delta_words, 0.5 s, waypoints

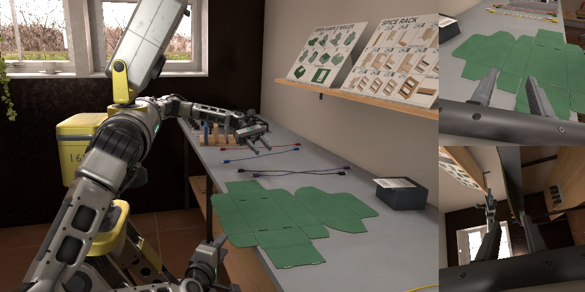R 14 505 778, 39 -1 92, 1 100 1, 34. L 170 367 1216, 45 38 -81, -90 16 -41, 45. Base. Camera 511, 0 28 96, 100 -1 0

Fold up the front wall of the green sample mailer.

R down 4 tipaway 0 L away 1 tipnear 1 ccw 1 B500500500
